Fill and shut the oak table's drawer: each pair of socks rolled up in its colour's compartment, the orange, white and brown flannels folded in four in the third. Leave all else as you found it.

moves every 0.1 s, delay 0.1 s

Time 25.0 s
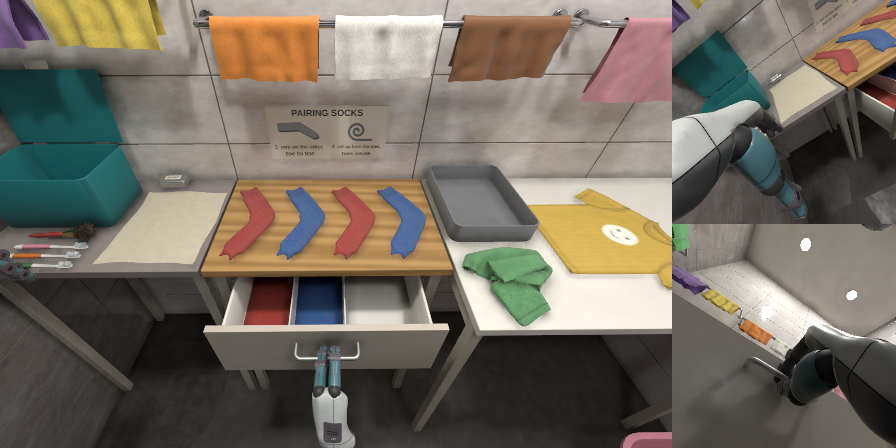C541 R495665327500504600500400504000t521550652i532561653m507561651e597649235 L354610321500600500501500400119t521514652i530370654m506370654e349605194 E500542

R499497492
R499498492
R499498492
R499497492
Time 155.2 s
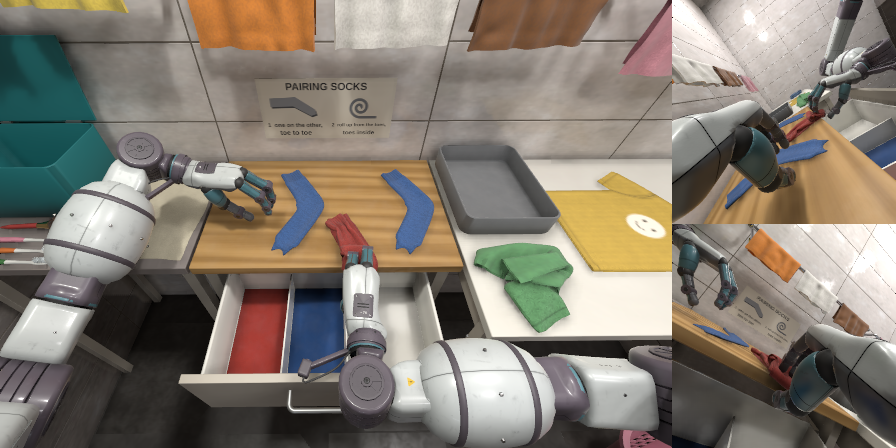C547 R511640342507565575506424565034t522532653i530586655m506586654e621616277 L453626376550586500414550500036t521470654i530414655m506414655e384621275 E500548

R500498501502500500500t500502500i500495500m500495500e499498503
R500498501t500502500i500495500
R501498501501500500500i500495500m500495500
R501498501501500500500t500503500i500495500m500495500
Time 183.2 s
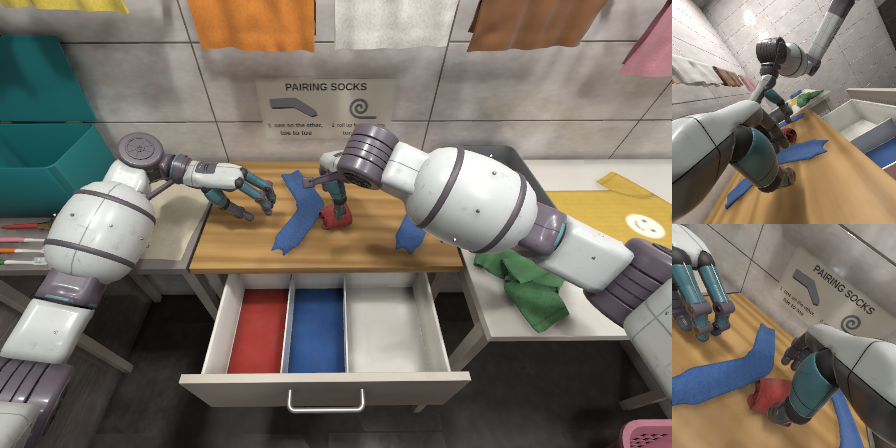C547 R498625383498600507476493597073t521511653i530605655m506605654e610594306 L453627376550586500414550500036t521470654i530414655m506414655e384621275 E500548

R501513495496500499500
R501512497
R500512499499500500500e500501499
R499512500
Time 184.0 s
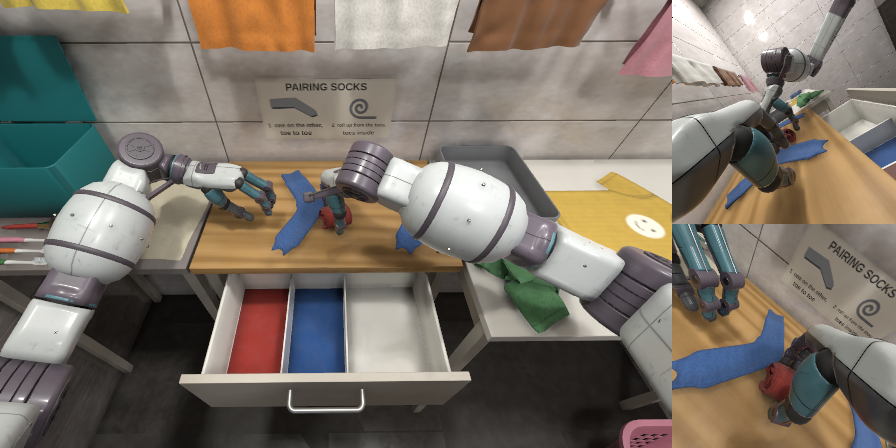C547 R498635382499600503475497597073t521511653i530605655m506605654e610597304 L453627376550586500414550500036t521470654i530414655m506414655e384621275 E500548

R500503500
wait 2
Rt500503500i500499500m500498500
Rt500506500i500495500m500495500
Rt500509500i500492500m500492500
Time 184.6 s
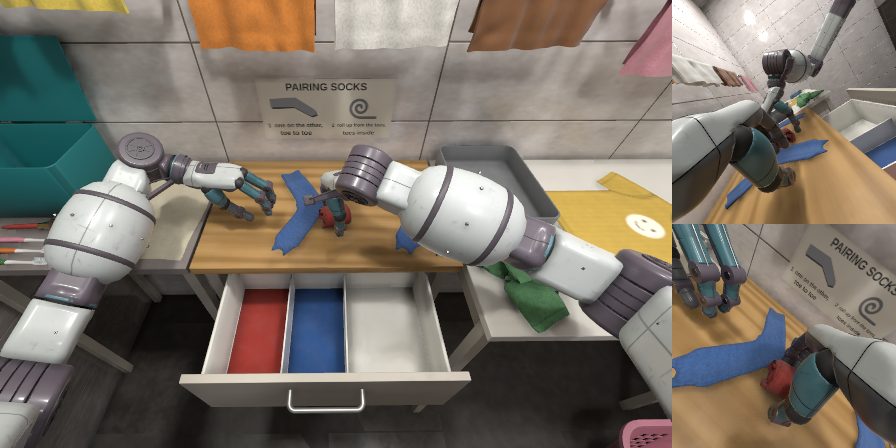C547 R498635382499600503475497597070t521513653i530603655m506603654e610597304 L453627376550586500414550500036t521470654i530414655m506414655e384621275 E500548

Rt500511500i500489500m500490500
Rt500511500i500489500m500489500
Rt500502500i500498500m500499500
Rt500502500i500498500m500499500
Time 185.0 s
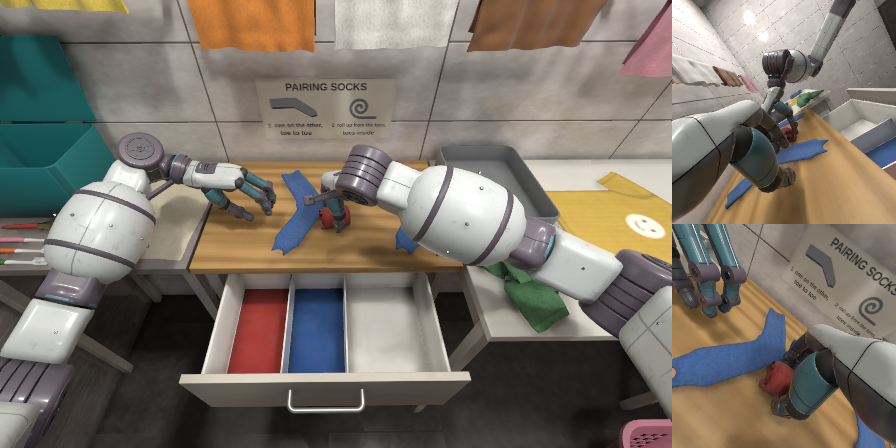C547 R498635382499600503475497597047t521524653i530592655m506592654e610597304 L453627376550586500414550500036t521470654i530414655m506414655e384621275 E500548

Rt500502500i500498500m500499500
hold
hold
Rt500503500i500498500m500498500
Ri500498500m500498500
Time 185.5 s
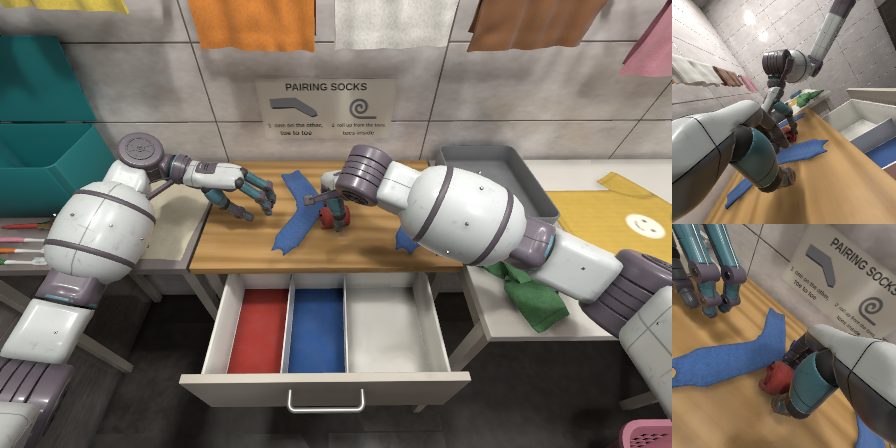C547 R498635382499600503475497597042t521527653i530589655m506590654e610597304 L453627376550586500414550500036t521470654i530414655m506414655e384621275 E500548

Rt500503500m500498500
Rt500503500i500497500m500498500
R500499500m500498500
R500494499m500498500
R500488498m500498500
R499483495m500498500
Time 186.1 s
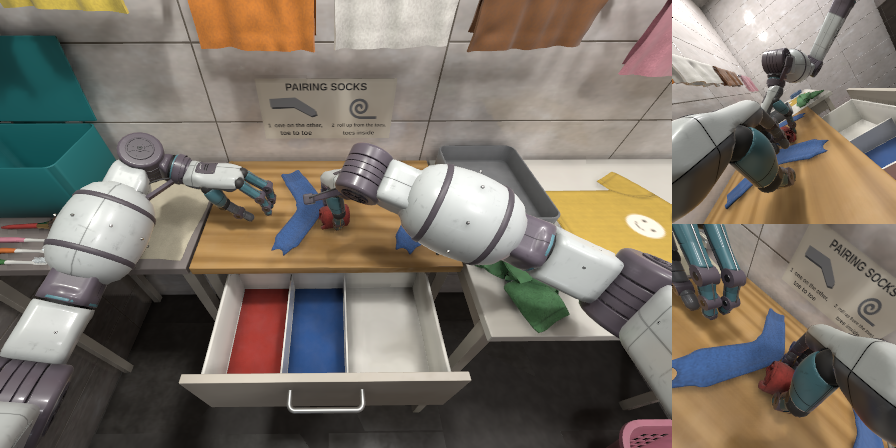C547 R498633382499600503475497597038t522529653i530586655m506588654e610597304 L453627376550586500414550500036t521470654i530414655m506414655e384621275 E500548

R497480492499500499500i500499500
R493482488
R489487485m500499500e495496506
R486495481499501500500e494499505
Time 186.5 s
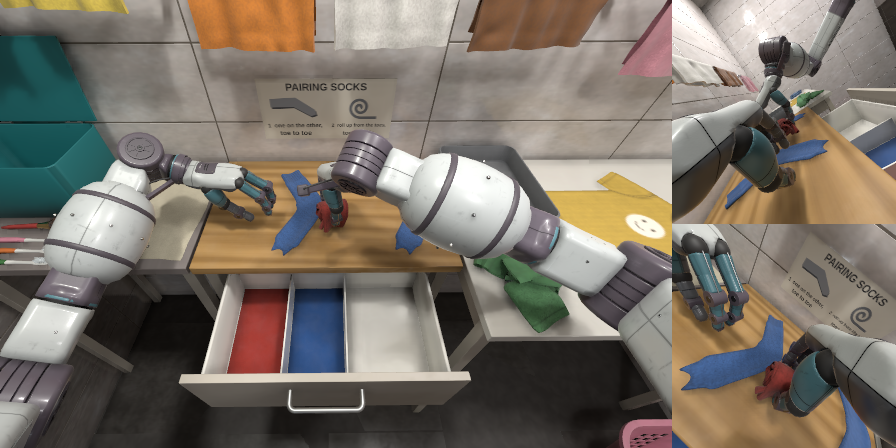C547 R496626377499600502475497597037t522529653i530586655m506587654e609595306 L453627376550586500414550500036t521470654i530414655m506414655e384621275 E500548

R485497478498501500500t500501500i500499500
R484499477m500499500
R483499477498500499500
R483500476498501499500t500501500
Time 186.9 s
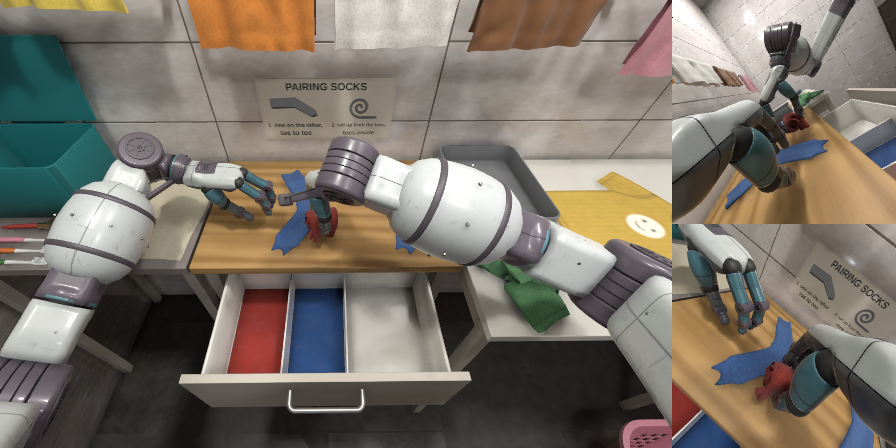C547 R488625366499600500476500597035t522530653i530585655m506586654e604596308 L453626376550586500414550500036t521470654i530414655m506414655e384621275 E500548

R483499476i500499500m500499500
R483499477499501500500t500501500
R483499477e486504505
R483499477498501499500t500502500m500499500e485503505
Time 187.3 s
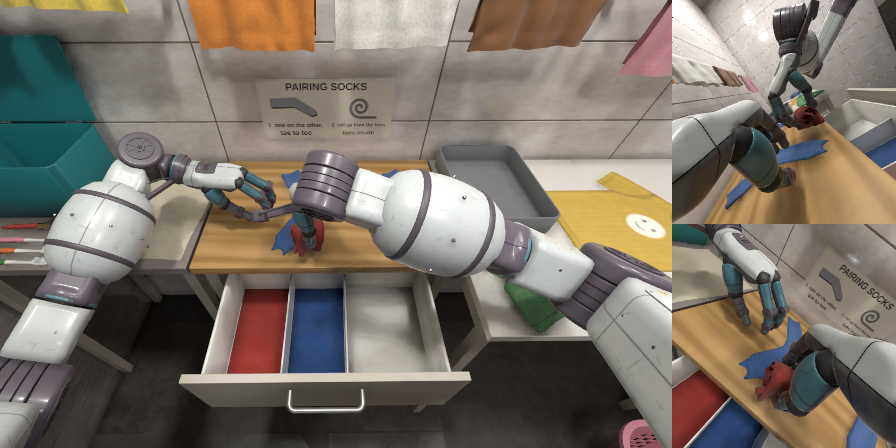C547 R482625357500600499478501597034t522530653i530585655m506585654e599599309 L453626376550586500414550500036t521470654i530414655m506414655e384621275 E500548

R483499477i500499500e483504505
R483499477498500500500e483505504
R484500477498500500500m500499500
R487498482i500499500
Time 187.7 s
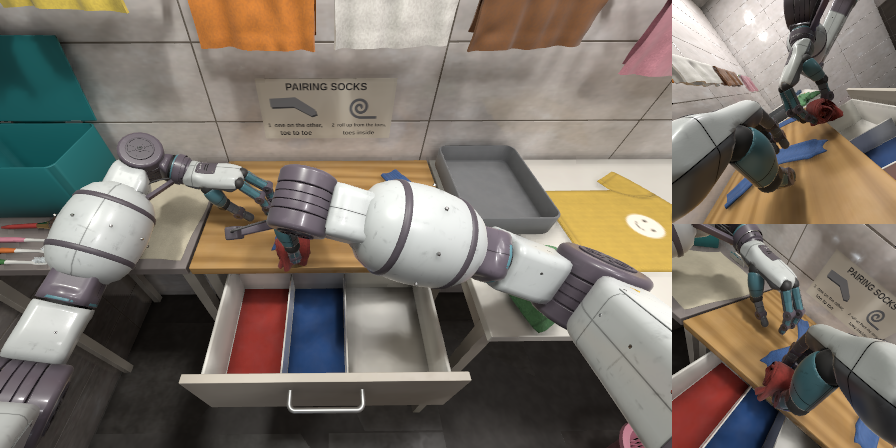C547 R475624347500600497478503598032t522531654i530584655m506585654e592601310 L453626376550586500414550500036t521470654i530414655m506414655e384621275 E500548

R490499487t500501500m500499500
R495500493499500499500
R498500497i500499500m500499500
Rt500502500
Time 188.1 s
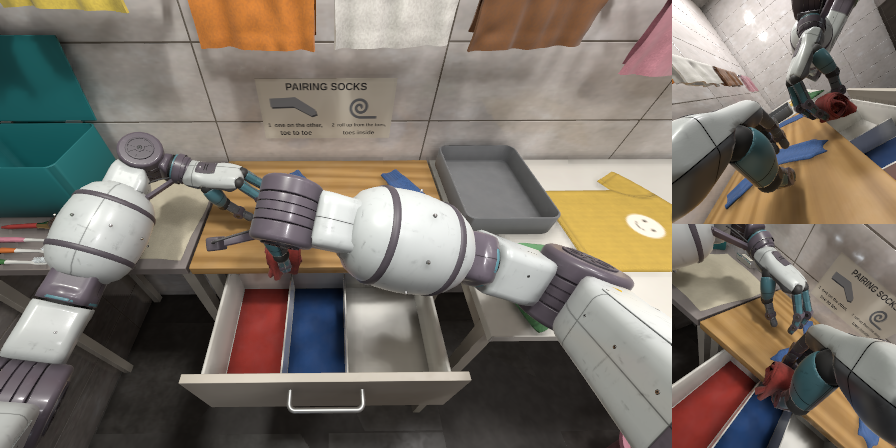C547 R472624343501600496478504598031t522532654i530583655m506584654e589602311 L453626376550586500414550500036t521470654i530414655m506414655e384621275 E500548

Rm500499500
Ri500499500m500499500
Ri500498500
Rm500498500
Rt499502500
hold
Ri500498500m500499500
Rt500502500m500498500
Rt500502499i500498499
R496500497499500500500t500503499i500498499
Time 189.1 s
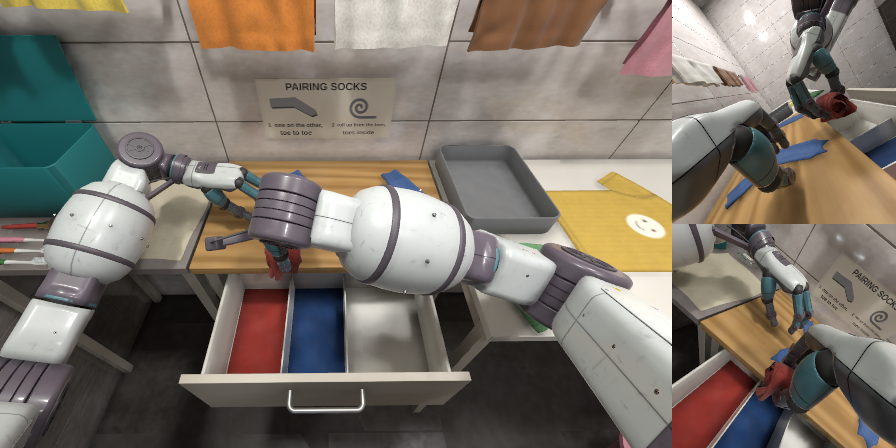C547 R472624344501600496478504598026t521534654i530580655m506581655e589602311 L453626376550586500414550500036t521470654i530414655m506414655e384621275 E500548

R491501493498500500500m500498500
R483501487497499499500
R477502482495498499500
R473504479494497499500e472503506
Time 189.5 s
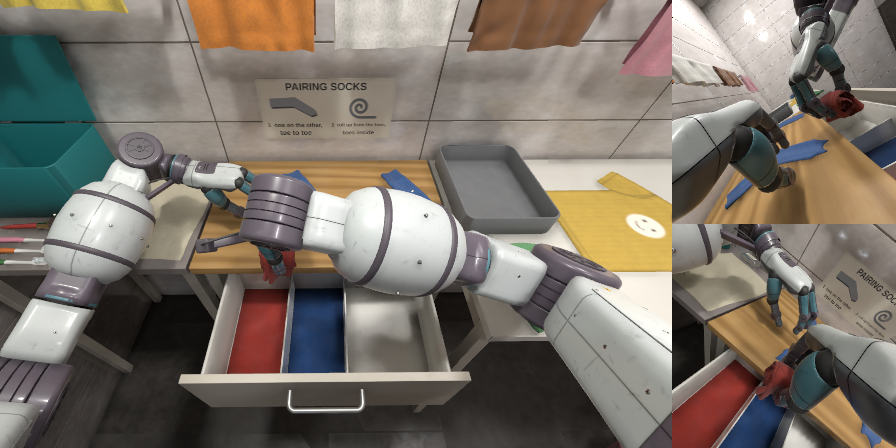C547 R467624339502600492477508597023t522536653i530579654m506579655e582604312 L453626376550586500414550500036t521470654i530414655m506414655e384621275 E500548

R473507480494497498500
R475511481494498498500
R477516481494499499500e477507500
R480518484495499499500e486497505
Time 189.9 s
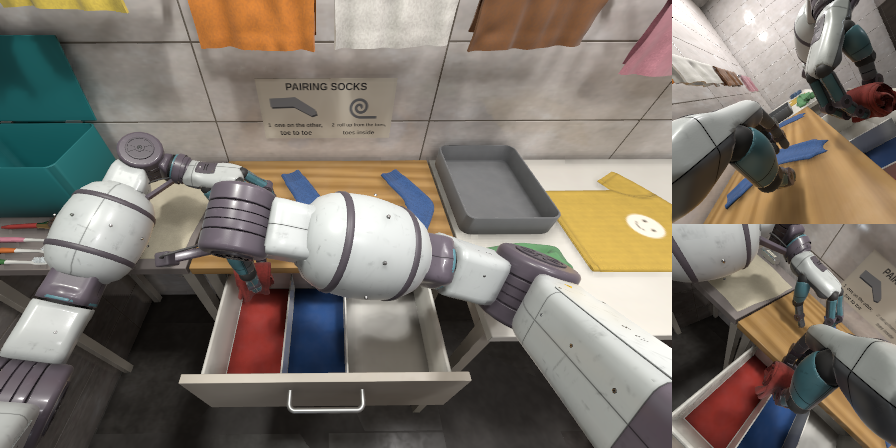C547 R456629329505598482475518595023t522536653i530579654m506579655e571606313 L453626376550586500414550500036t521470654i530414655m506414655e384621275 E500548

R485516489497499500500e493487510
R492511494498500500500e498487509
R498505497
hold
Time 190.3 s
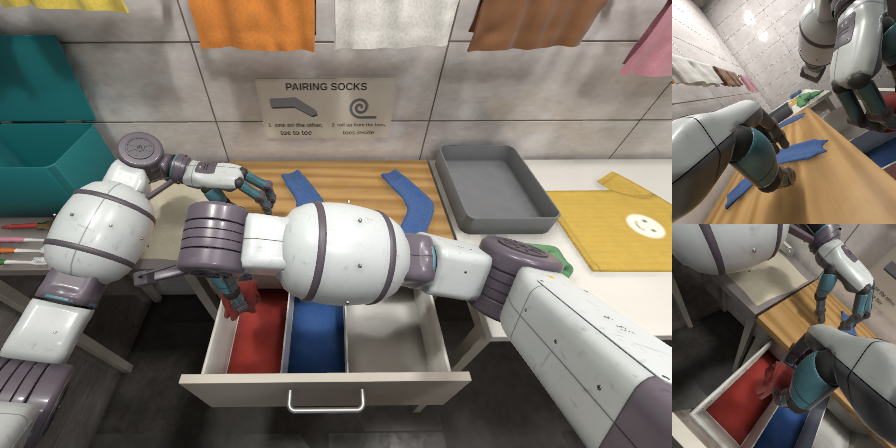C547 R452634326506598480474521594023t522536653i530579654m506579655e569602316 L453626376550586500414550500036t521470654i530414655m506414655e384621275 E500548

hold
hold
hold
R499500500e501493504
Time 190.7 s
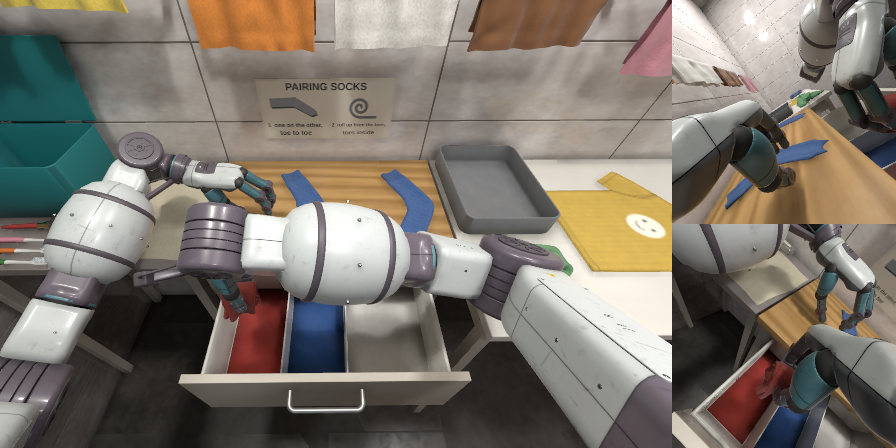C547 R452634326505598479474521594023t522536653i530579654m506579655e569602316 L453626376550586500414550500036t521470654i530414655m506414655e384621275 E500548

Re503482510
Re505473515
Re505471516
Re504470515
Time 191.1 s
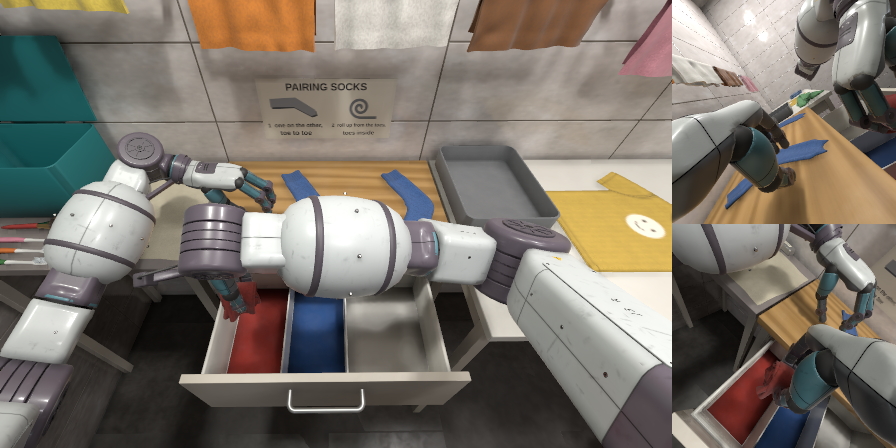C547 R452634326505598480474521594023t522536653i530579654m506579655e570593322 L453627376550586500414550500036t521470654i530414655m506414655e384621275 E500548

Re503470514
Re502475511
hold
hold
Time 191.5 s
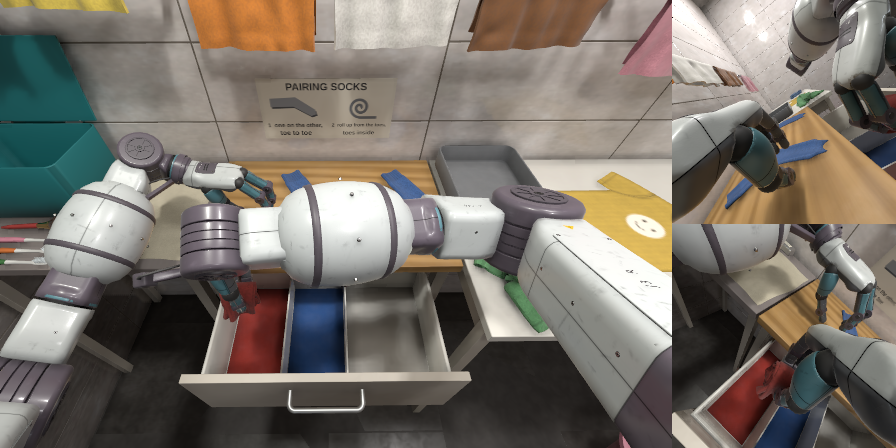C547 R452634326505598480475521594023t522536653i530579654m506579655e571583326 L453627376550586500414550500036t521470654i530414655m506414655e384621275 E500548

hold
hold
R500508499
R500517497
R501528494e502512494
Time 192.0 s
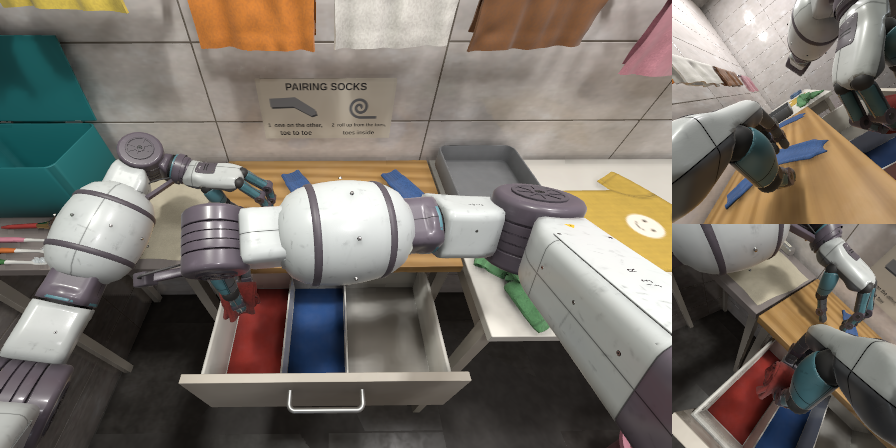C547 R452636326505598479475521594023t522536653i530579654m506579655e571586325 L453626376550586500414550500036t521470654i530414655m506414655e384621275 E500548

R500534494501500501500e502514493
R500538495
R500538496501500500500
R501539497501500500500e501517491
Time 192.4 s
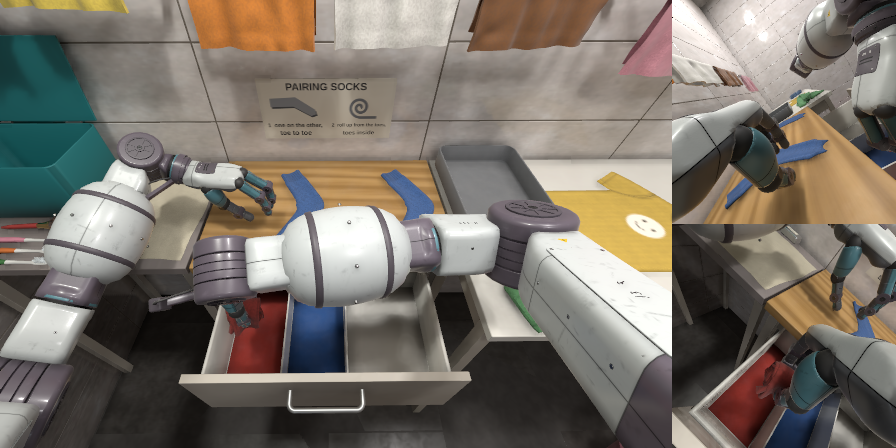C547 R452651324505598480474521594023t522536653i530579654m506579655e572592322 L453626376550586500414550500036t521470654i530414655m506414655e384621275 E500548

R500539499e501515491
R500539499e501516490
R500537500e500516490
R500531499e500514492
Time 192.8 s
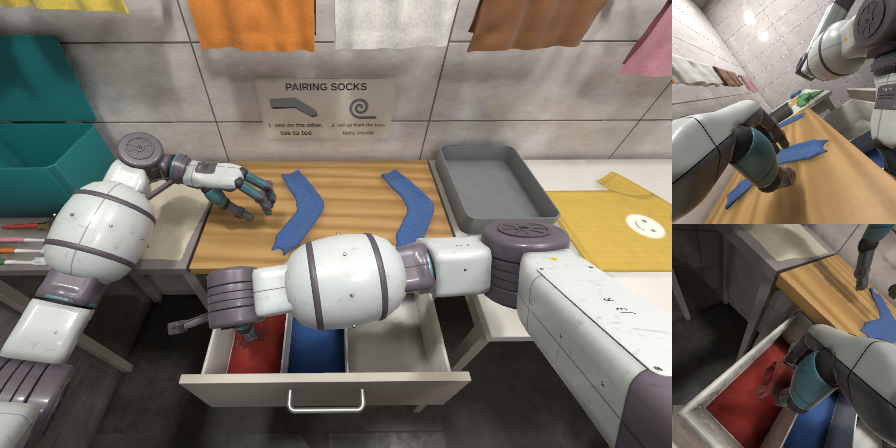C547 R452667323505598481474520595023t522536653i530579654m506579655e571599318 L453627376550586500414550500036t521470654i530414655m506414655e384621275 E500548

R500522500e500510495
R500512500
hold
hold
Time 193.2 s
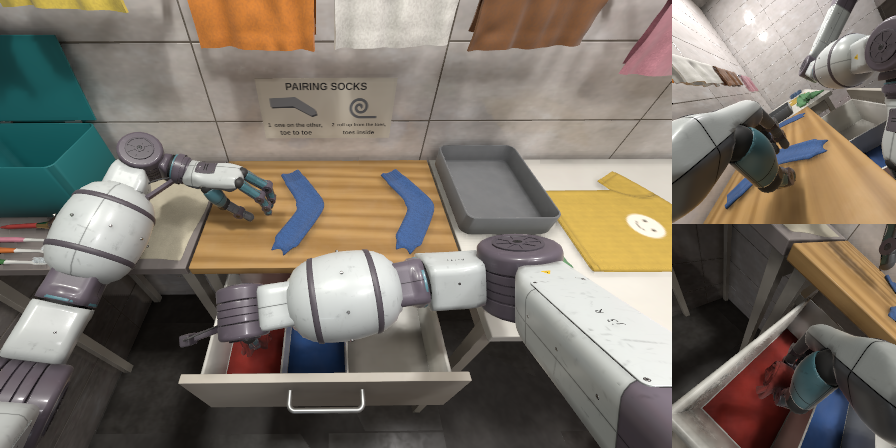C547 R452675323505598481474520595023t522536653i530579654m506579655e571602316 L453626376550586500414550500036t521470654i530414655m506414655e384621275 E500548

hold
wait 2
R500502500
R500504500
R500505500
